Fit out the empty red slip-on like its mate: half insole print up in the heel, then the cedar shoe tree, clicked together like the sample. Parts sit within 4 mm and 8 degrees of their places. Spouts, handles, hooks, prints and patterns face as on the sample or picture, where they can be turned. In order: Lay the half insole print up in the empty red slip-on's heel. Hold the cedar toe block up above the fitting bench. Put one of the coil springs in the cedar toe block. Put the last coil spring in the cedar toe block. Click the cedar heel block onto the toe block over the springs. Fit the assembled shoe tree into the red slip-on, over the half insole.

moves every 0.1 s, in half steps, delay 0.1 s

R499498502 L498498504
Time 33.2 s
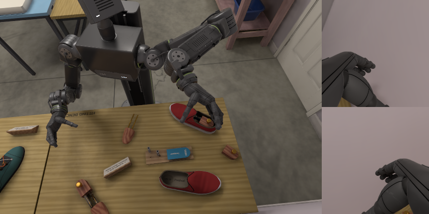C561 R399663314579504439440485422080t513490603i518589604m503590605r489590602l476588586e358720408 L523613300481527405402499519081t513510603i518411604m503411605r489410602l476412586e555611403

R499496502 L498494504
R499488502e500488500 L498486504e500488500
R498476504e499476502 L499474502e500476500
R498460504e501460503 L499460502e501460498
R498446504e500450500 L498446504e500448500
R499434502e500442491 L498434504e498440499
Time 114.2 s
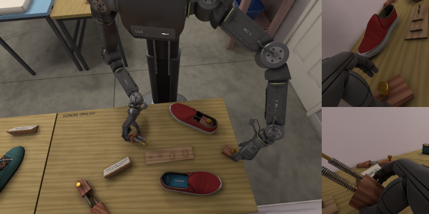C561 R458716328531557424424467444049t512508604i520569606m506570605r491536547l482535543e425677436 L582712307480597517565500576059t513497604i520425605m506425605r492466556l482467550e598624373

hold
R496500503
L495496502
hold
hold
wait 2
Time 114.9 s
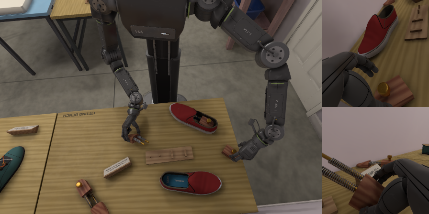C561 R458716328531557424424467444049t512508604i520569606m506570605r491536547l482535543e425677436 L581712307480597517565500576059t513497604i520425605m506425605r492466556l482467550e598624373

L498512504
L497526505
L495538506
R497498501 L496540505
L496540505
L496538505
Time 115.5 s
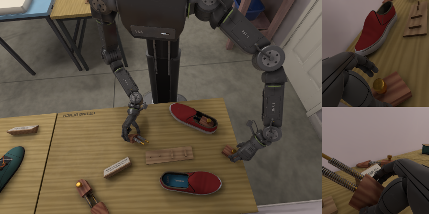C561 R458716328531557424424467444049t512508604i520569606m506570605r491536547l482535543e425677436 L581717308480597517565500576059t513497604i520425605m506425605r492466556l482467550e596628372

L496534505
L495530506
L497520505
hold
hold
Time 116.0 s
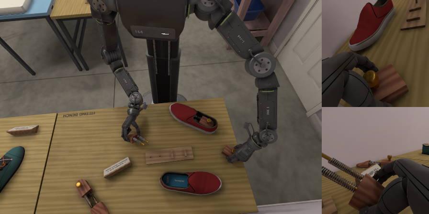C561 R457716328531557424424467444049t512508604i520569606m506570605r491536547l482535543e425677436 L580724308480597517565500576059t513497604i520425605m506425605r492466556l482467550e591634371

Lt500496500i500504500m500503500
Lt500494500i500506500m500505500
Lt500494500m500505500
Lt500495500i500505500m500505500
Lt500495500i500505500m500505500
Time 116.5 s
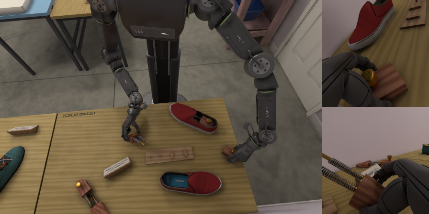C561 R457716328531557424424467444049t512508604i520569606m506570605r491536547l482535543e425677436 L580725308480597517565500576050t513492604i520430605m505429605r492466556l482467550e591634371

Lt499495500i500505500m500505500
Lt500499500i501500500m500501500
Lt500491499i500503500m500503499r500500499l500500499
Lt501483498i499507499m500507498r500500497l500500498
Lt502478496i499511498m499510497l501500498
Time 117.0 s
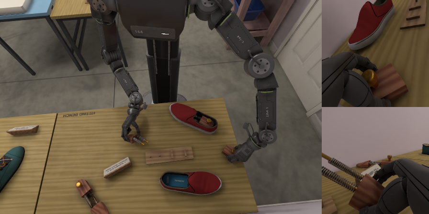C561 R457716328531557424424467444049t512508604i520569606m506570605r491536547l482535543e425677436 L580725308480597517565500576044t513490604i520433605m506432605r492466555l482467549e591634371

Li499511499r500500498l501499498
Lt502478496i499512499m500511498r500500498l501499498
Lr500500498l500500498
Lr500500498l500500498
hold
